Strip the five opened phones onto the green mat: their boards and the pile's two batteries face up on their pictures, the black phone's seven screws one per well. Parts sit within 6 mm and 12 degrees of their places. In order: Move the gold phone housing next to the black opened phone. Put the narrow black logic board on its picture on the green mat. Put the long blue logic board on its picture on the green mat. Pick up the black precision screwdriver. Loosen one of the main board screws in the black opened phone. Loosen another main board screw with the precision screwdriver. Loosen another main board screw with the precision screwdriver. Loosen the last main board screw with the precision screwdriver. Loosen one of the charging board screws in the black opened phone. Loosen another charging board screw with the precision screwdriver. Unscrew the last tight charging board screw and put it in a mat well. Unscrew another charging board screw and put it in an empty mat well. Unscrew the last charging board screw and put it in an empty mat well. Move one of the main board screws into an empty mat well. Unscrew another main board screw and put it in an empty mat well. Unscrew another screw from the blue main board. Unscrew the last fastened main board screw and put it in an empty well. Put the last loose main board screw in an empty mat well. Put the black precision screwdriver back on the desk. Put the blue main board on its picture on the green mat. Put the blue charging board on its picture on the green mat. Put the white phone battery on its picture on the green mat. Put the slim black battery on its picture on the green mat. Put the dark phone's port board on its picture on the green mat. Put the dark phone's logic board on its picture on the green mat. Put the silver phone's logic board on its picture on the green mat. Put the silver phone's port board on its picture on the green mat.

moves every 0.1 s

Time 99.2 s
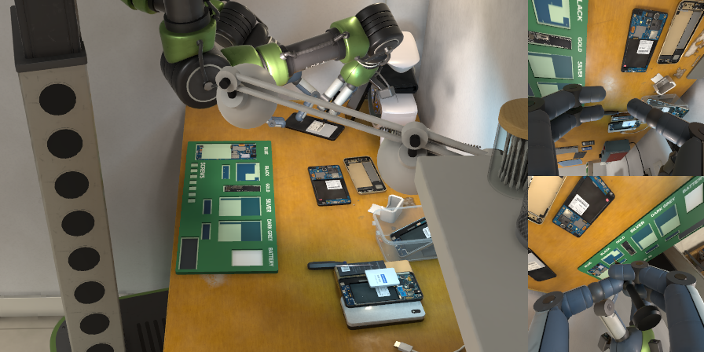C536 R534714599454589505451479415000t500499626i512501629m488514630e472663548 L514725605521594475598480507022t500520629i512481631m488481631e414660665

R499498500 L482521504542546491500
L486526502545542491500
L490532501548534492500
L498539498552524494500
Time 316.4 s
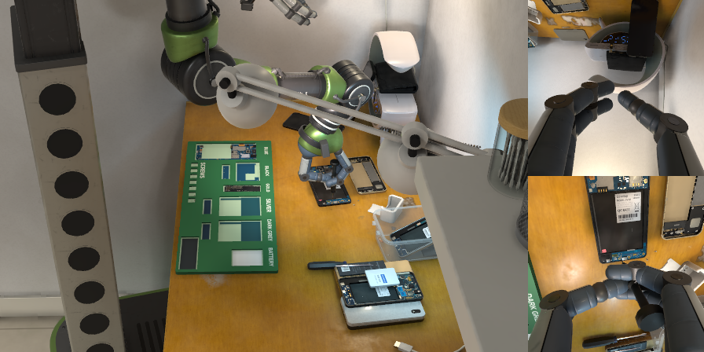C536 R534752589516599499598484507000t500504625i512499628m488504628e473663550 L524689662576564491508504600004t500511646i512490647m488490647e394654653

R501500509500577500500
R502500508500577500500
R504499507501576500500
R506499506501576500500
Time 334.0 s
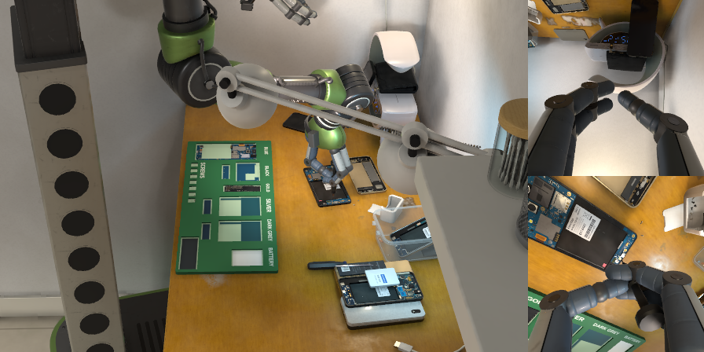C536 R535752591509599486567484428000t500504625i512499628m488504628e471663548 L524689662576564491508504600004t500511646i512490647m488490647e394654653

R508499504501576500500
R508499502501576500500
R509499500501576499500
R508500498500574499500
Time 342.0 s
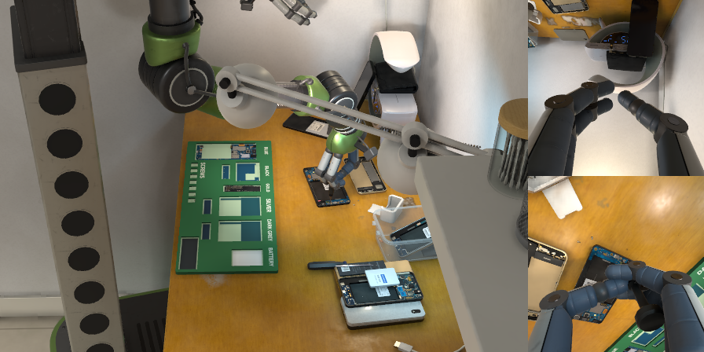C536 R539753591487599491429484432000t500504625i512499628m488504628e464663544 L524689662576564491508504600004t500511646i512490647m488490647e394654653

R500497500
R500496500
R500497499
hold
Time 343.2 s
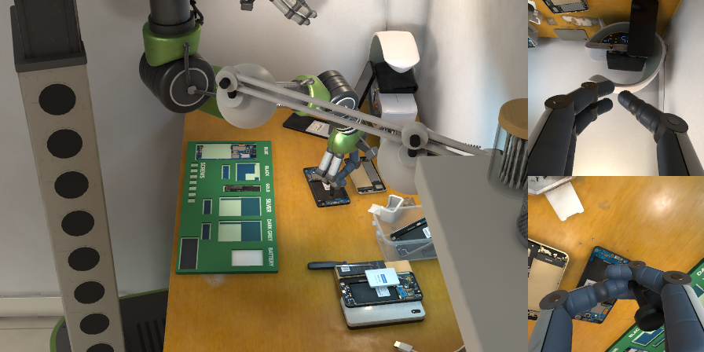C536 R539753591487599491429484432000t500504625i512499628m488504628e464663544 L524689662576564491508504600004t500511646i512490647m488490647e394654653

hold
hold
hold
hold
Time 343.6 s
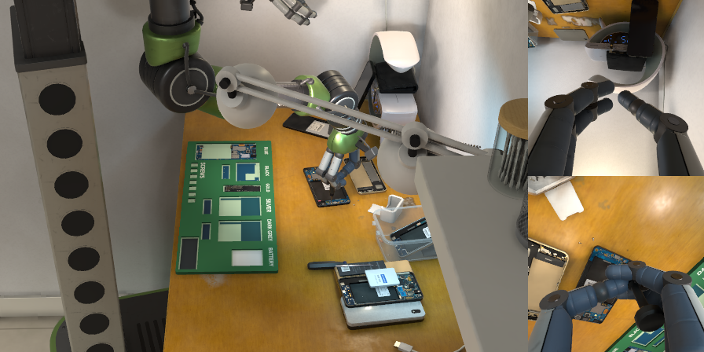C536 R539753591487599491429484432000t500504625i512499628m488504628e464663544 L524689662576564491508504600004t500511646i512490647m488490647e394654653

hold
hold
hold
hold
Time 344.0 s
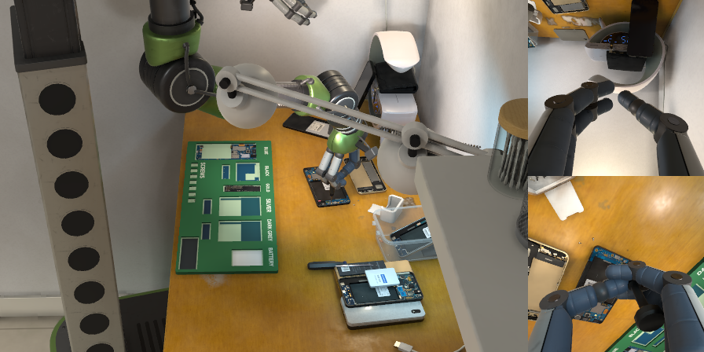C536 R539753591487599491429484432000t500504625i512499628m488504628e464663544 L524689662576564491508504600004t500511646i512490647m488490647e394654653

hold
R499499499
R499498499
R499497499
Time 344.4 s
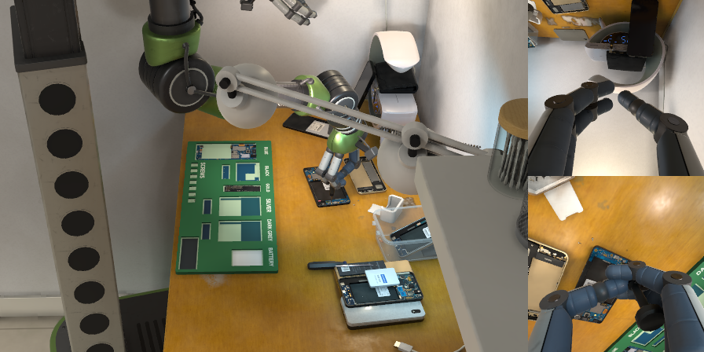C536 R539753591487599491429484432000t500504625i512499628m488504628e464663544 L524689662576564491508504600004t500511646i512490647m488490647e394654653

hold
hold
hold
hold
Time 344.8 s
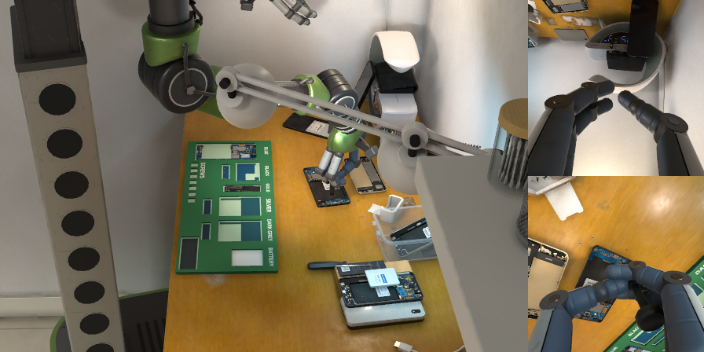C536 R539753590487599491429484432000t500504625i512499628m488504628e464663544 L524689662576564491508504600004t500511646i512490647m488490647e394654653

R500500500
hold
R500502500
R500503500
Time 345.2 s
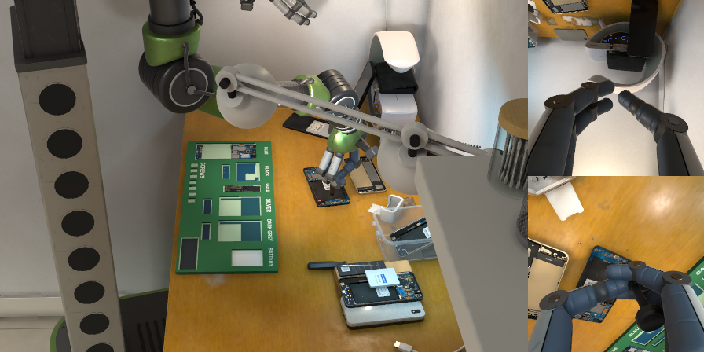C536 R539753591487599491429484432000t500504625i512499628m488504628e464663544 L524689662576564491508504600004t500511646i512490647m488490647e394654653

hold
hold
R499501499
hold
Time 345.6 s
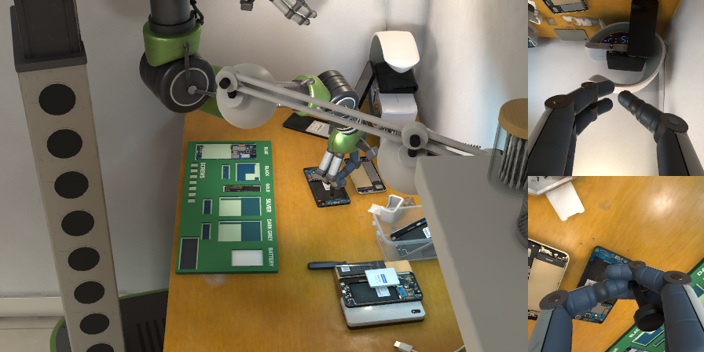C536 R539753591487599491429484432000t500504625i512499628m488504628e464663545 L524689662576564491508504600004t500511646i512490647m488490647e394654653

hold
hold
hold
hold
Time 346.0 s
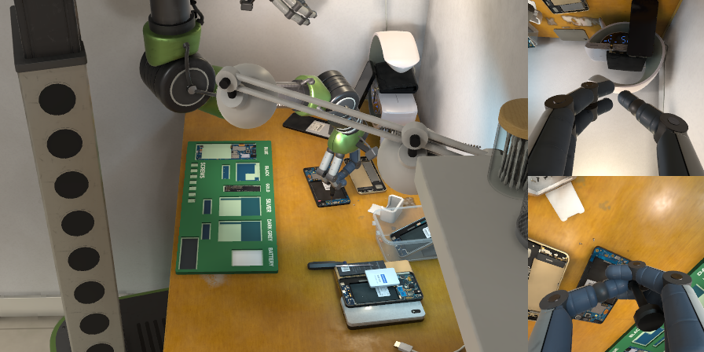C536 R539753591487599491429484432000t500504625i512499628m488504628e464663545 L524689662576564491508504600004t500511646i512490647m488490647e394654653

hold
hold
hold
hold
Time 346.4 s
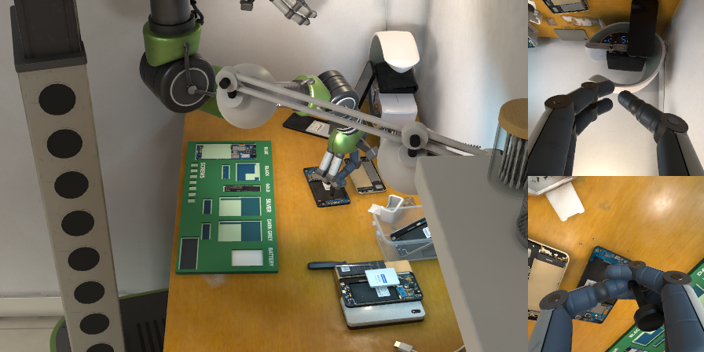C536 R539753591487599491429484432000t500504625i512499628m488504628e464663545 L524689662576564491508504600004t500511646i512490647m488490647e394654653

R498501500500497500500
R497501502500479500500
R495501504500459500500
R493501505500441500500
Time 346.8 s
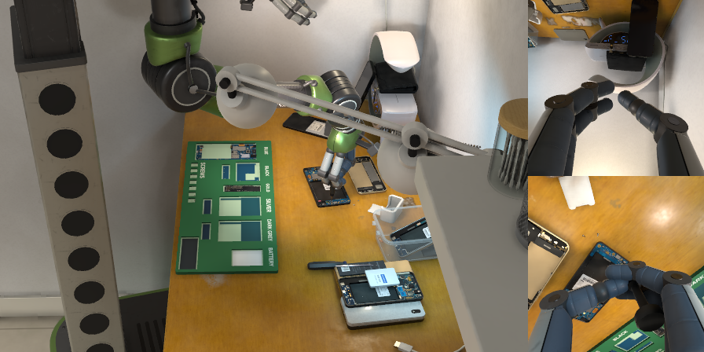C536 R539753591490599487450484415000t500504625i512499628m488504628e465663545 L524689662576564491508504600004t500511646i512490647m488490647e394654653

R490501504500431500500
R488501502501426500500
R488501501501424501500
R488501498501423501500
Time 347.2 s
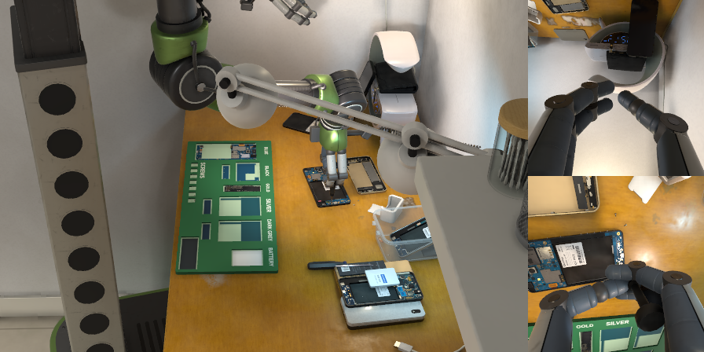C536 R536753592503599483530483406000t500504625i512499628m488504627e468663547 L524689662576564491508504600004t500511646i512490647m488490647e394654653

R489501495501423501500
R490500492501423502500
R491500491500423502500
R493501490499423501500
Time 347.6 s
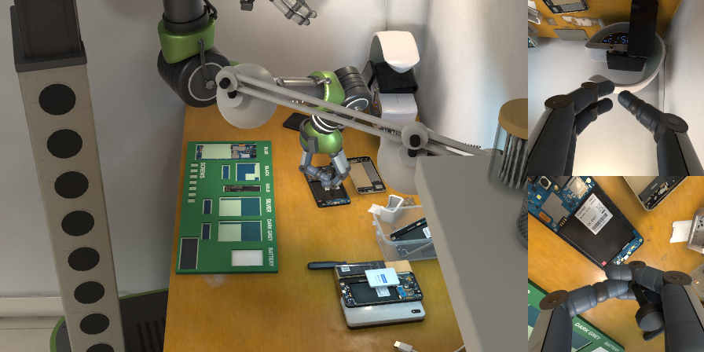C536 R533753590515599492592484465000t500504625i512499628m488504627e471663548 L524689662576564491508504600004t500511646i512490647m488490647e394654653

R496501489499423501500
R499501488499423501500
R501500488499423502500
R503501489499423501500
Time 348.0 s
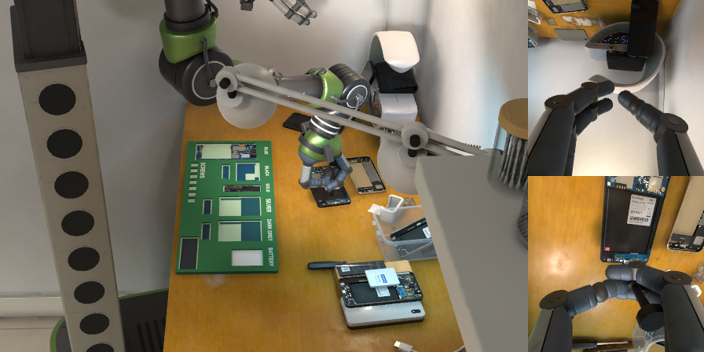C536 R533753586515599507585483550000t500504625i512499628m488504627e472663549 L524689662576564491508504600004t500511646i512490647m488490647e394654653

R505501491499423501500
R507501492499423500500
R509500494498423500500
R510500496498423500500
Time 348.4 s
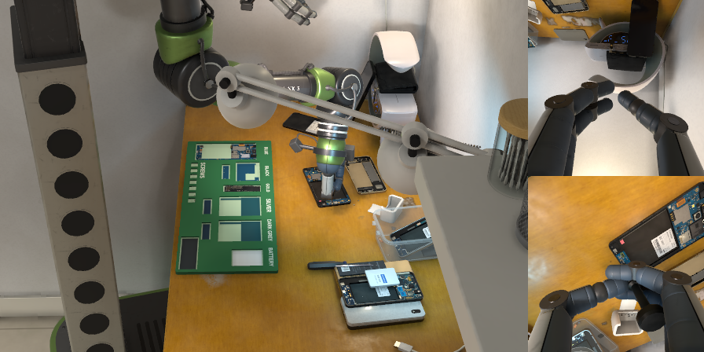C536 R536753584505599516514483598000t500504625i512499628m488504627e470663548 L524689662576564491508504600004t500511646i512490647m488490647e394654653

R510501499499423500500
R510501502499423500500
R509501504500423499500
R507501506500423499500
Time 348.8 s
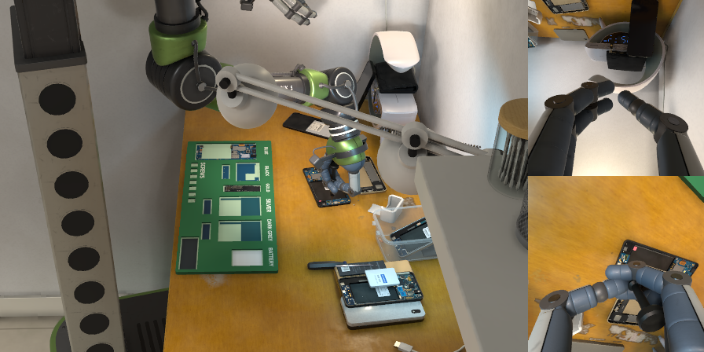C536 R539753585490599513432483572000t500504625i512499628m488504627e467663546 L524689662576564491508504600004t500511646i512490647m488490647e394654653

R506501507500424499500
R504500509500427498500
R502500509501432498500
R500500508501440498500
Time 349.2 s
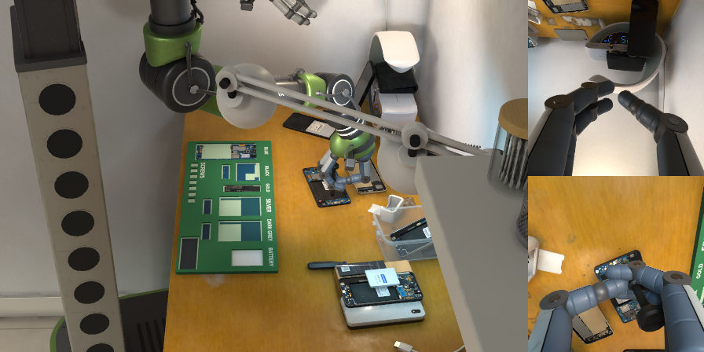C536 R540753588483599502401484497000t500504625i512499628m488504627e464663545 L524689662576564491508504600004t500511646i512490647m488490647e394654653

R499500505501460499500
hold
R498499500
R499497499
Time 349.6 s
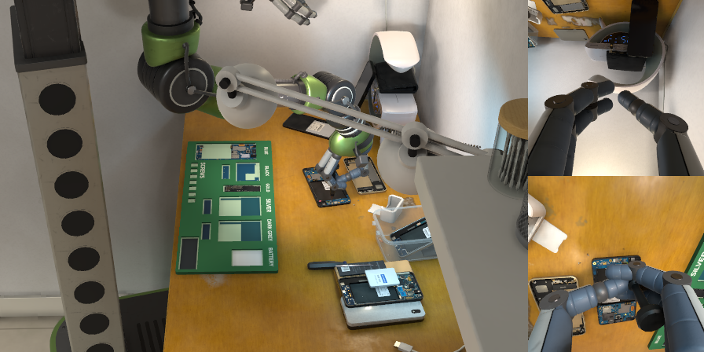C536 R540753589484599498405484472000t500504625i512499628m488504627e464663544 L524689662576564491508504600004t500511646i512490647m488490647e394654653

R499494499
R499492500
R499493500
hold
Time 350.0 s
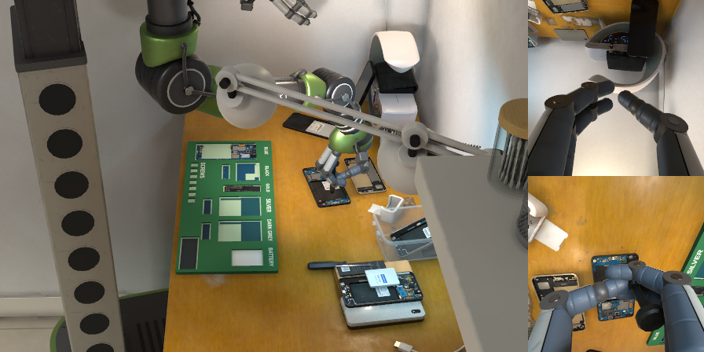C536 R540751589484599498405484472000t500504625i512499628m488504627e463663544 L524689662576564491508504600004t500511646i512490647m488490647e394654653

hold
hold
hold
R499495500
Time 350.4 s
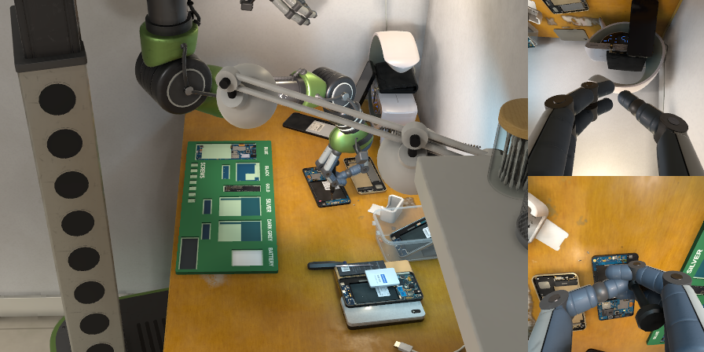C536 R540751589484599498405484472000t500504625i512499628m488504627e463663544 L524689662576564491508504600004t500511646i512490647m488490647e394654653

R497491501500502500500
R490489506501516499500
R481490512502532497500
R474493517503545496500
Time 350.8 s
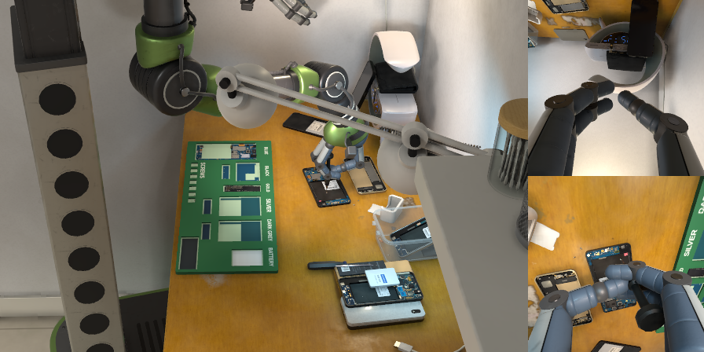C536 R536748592486599502401486493000t500504625i512499628m488504627e461663542 L525689662576564491508504600004t500511646i512490647m488490647e394654653

R470496520503551494500
R467498521502555494500
R462498522501559493500
R458498520501562494500
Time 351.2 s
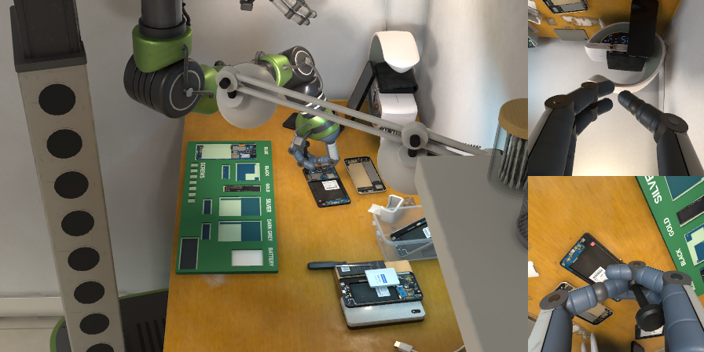C536 R525747599497599510416492554000t500504625i512499628m488504627e460663539 L524689662576564491508504600004t500511646i512490647m488490647e394654653

R455499516502563494500
R451499511503563495500
R445500506504562495500
R440500503504562495500
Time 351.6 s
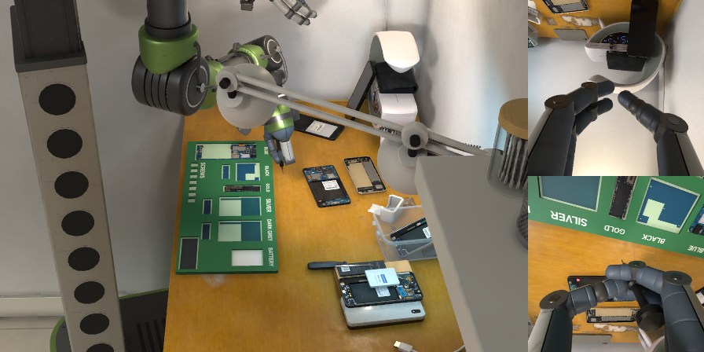C536 R508747603513599511473493596000t500504625i512499628m488504627e462663539 L524689662576564491508504600004t500511646i512490647m488490647e394654653

R437501502504562495500
R436500502503563496500
R436500502503563496500
R436500502501563496500
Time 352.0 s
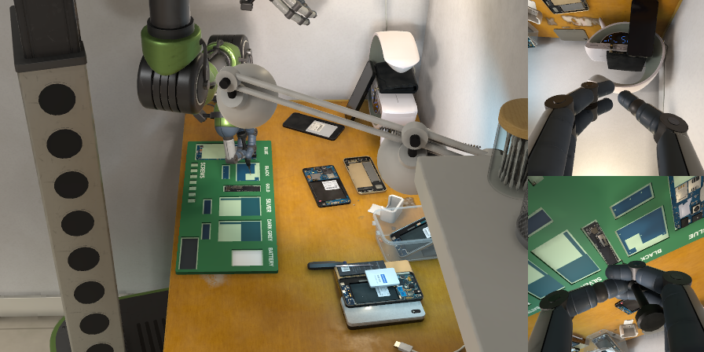C536 R488747603526597500543488590000t500504625i512499628m488504627e463663539 L524689662576564491508504600004t500511646i512490647m488490647e394654653

R436501503497563497500
R436501504495563498500
R436501504495562498500
R446503503496553499500
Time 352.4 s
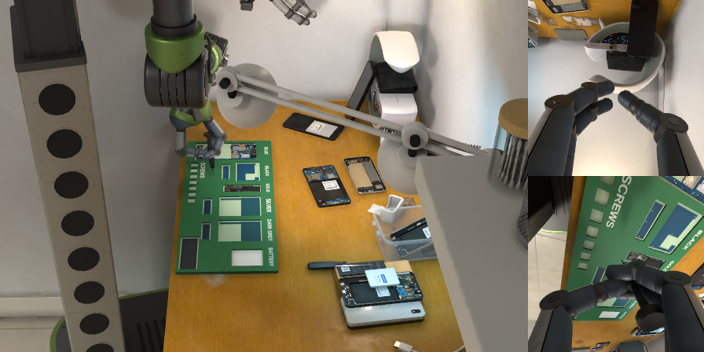C536 R467747604524594477591487540000t500504625i512499628m488504627e465663542 L524689662576564491508504600004t500511646i512490647m488490647e394654653

R459507502497540500500
R476510501499524501500
R488510501
hold
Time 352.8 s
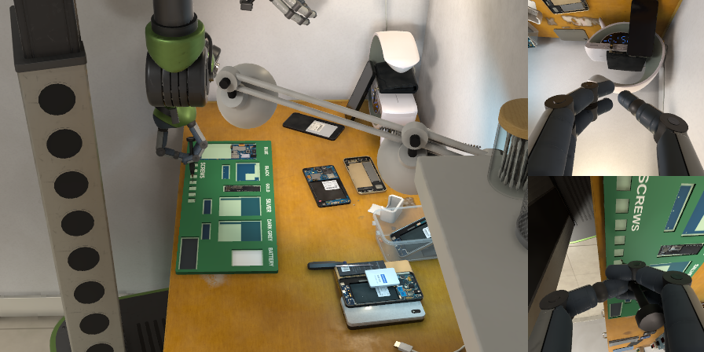C536 R458750604516594469598488514000t500504625i512499628m488504627e465663543 L524689662576564491508504600004t500511646i512490647m488490647e394654653

hold
hold
hold
R500504500
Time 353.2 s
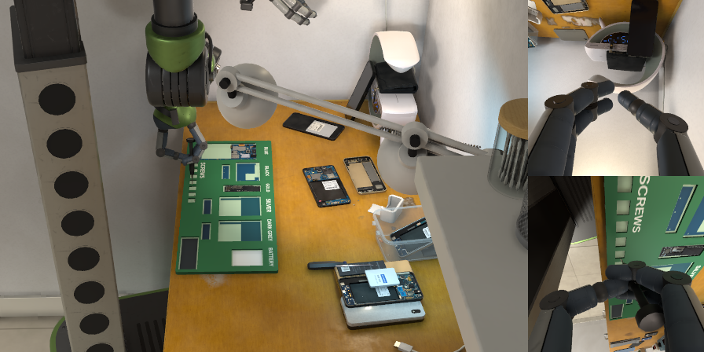C536 R458750604516594470598488514000t500504625i512499628m488504627e465663543 L524689662576564491508504600004t500511646i512490647m488490647e394654653

R500507500
R501509500
R502508500
R504505500
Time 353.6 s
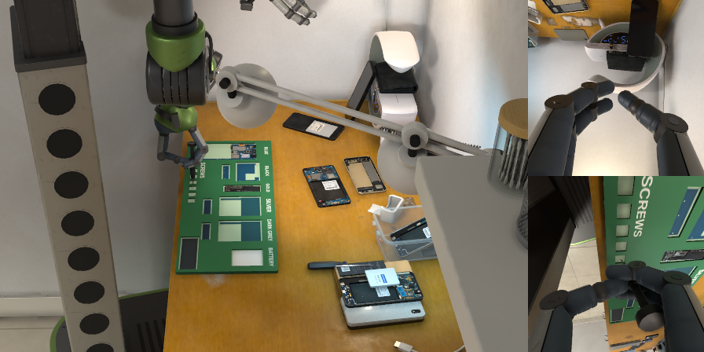C536 R459753604516594470598488514000t500504625i512499628m488504627e465663545 L524689662576564491508504600004t500511646i512490647m488490647e394654653

R504503500
R504500500
R504500500
R503499499
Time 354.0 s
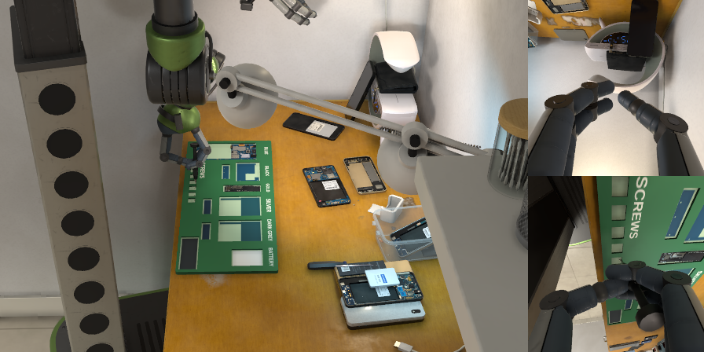C536 R460753604515594470598488514000t500504625i512499628m488504627e465663545 L524689662576564491508504600004t500511646i512490647m488490647e394654653

R503498499
R503497499
R503495500
R503493500
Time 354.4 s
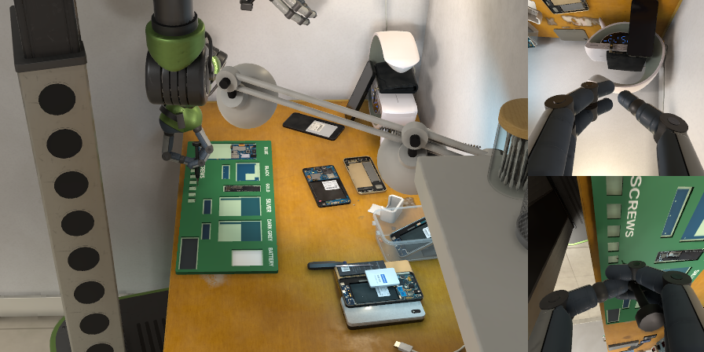C536 R461752604515594470598488514000t500504625i512499628m488504627e465663545 L524689662576564491508504600004t500511646i512490647m488490647e394654653

R503491500
R502493499
hold
hold
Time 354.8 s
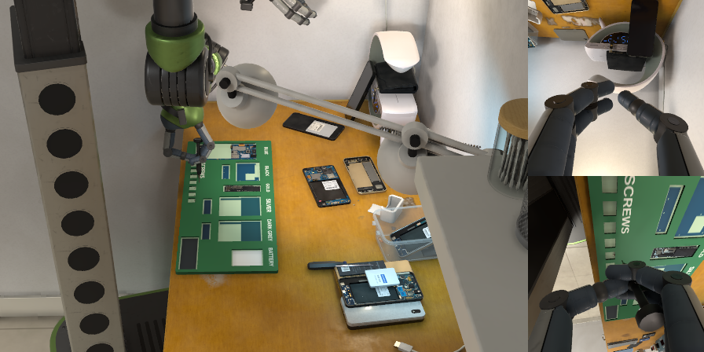C536 R462750604515594470598488514000t500504625i512499628m488504627e465663544 L524689662576564491508504600004t500511646i512490647m488490647e394654653

hold
R513498501502512499500
R527496502504525498500
R544493503506540496500
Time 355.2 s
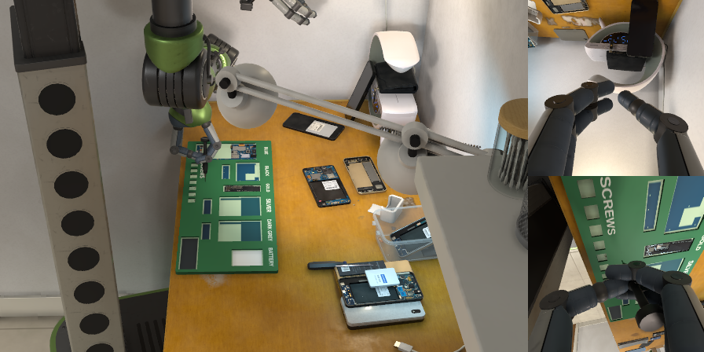C536 R467750605512595470599487497000t500504625i512499628m488504627e464663542 L524689662577564491508504600004t500511646i512490647m488490647e394654653

R555492503506549495500
R562492505506555493500
R565493505505557491500
R565494506504557490500
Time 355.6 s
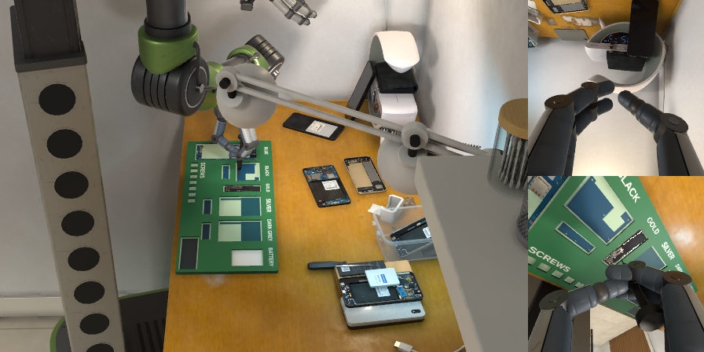C536 R488747606500596472577482438000t500504625i512499628m488504627e462663539 L524689662576564491508504600004t500511646i512490647m488490647e394654653

R565495507503555490500
R565496508503553491500
R564497509504550492500
R564499509504548493500
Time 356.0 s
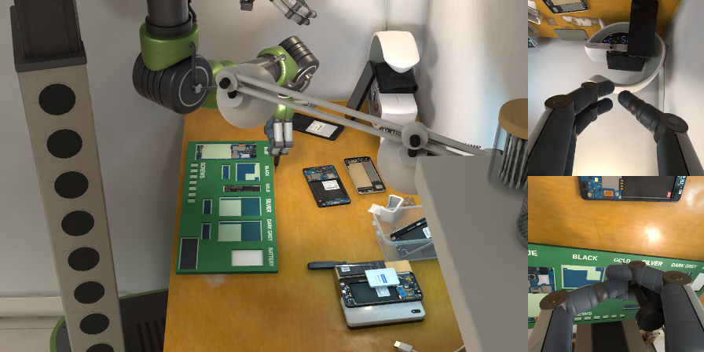C536 R509746609493597478525480405000t500504625i512499628m488504627e463663542 L524689662576564491508504600004t500511646i512490647m488490647e394654653

R565501510504547493500
R565502511503546493500
R563503512502546492500
R559503512501544492500
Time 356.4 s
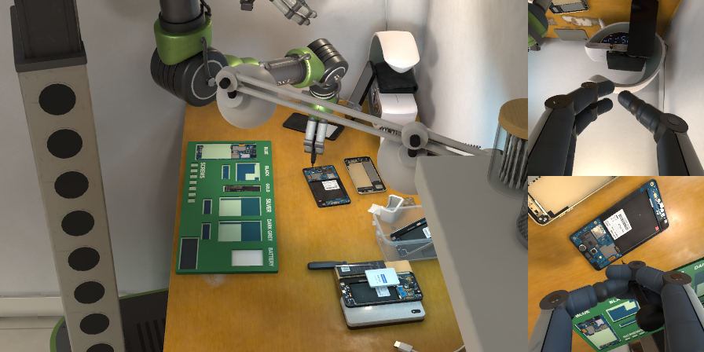C536 R531747613490598485471483406000t500504625i512499628m488504627e469663549 L524689662576564491508504600004t500511646i512490647m488490647e394654653

R552505511500539493500
R537508508500527495500
R520512505
R507512502
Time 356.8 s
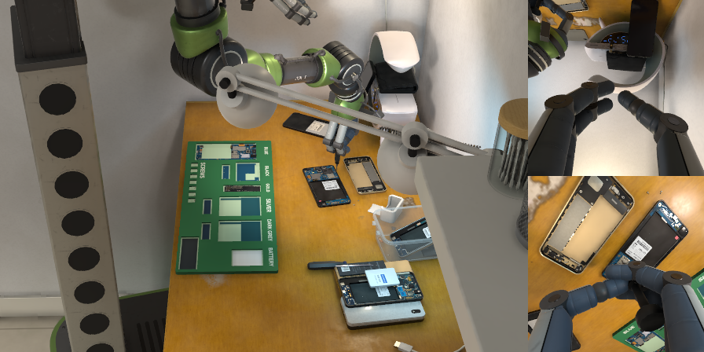C536 R543750616491599488443485419000t500504625i512499628m488504627e477662555 L525689662576564491508504600004t500511646i512490647m488490647e394654653

R501510500
hold
R499502500500500499500
R499500500
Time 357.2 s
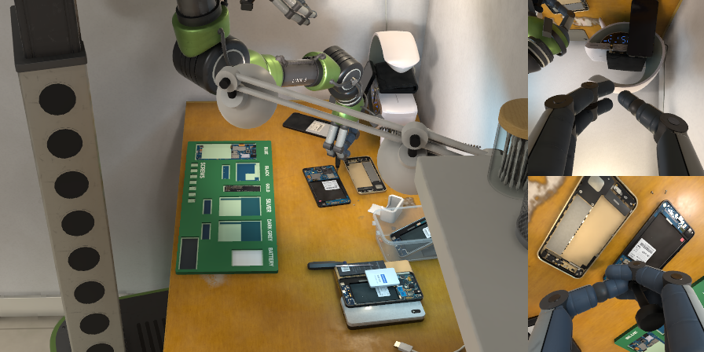C536 R543752616491599488443485419000t500504625i512499628m488504627e478662556 L524689662576564491508504600004t500511646i512490647m488490647e394654653

hold
hold
R499500499
R499501499500499500500
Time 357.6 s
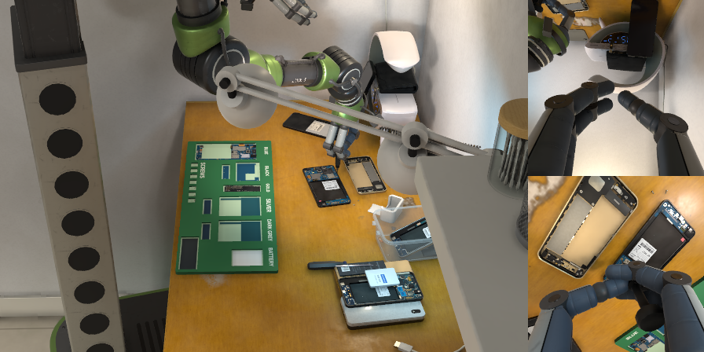C536 R543752616492599488443486419000t500504625i512499628m488504627e478662556 L525689662576564491508504600004t500511646i512490647m488490647e394654653

R499503499
R499504499
hold
hold
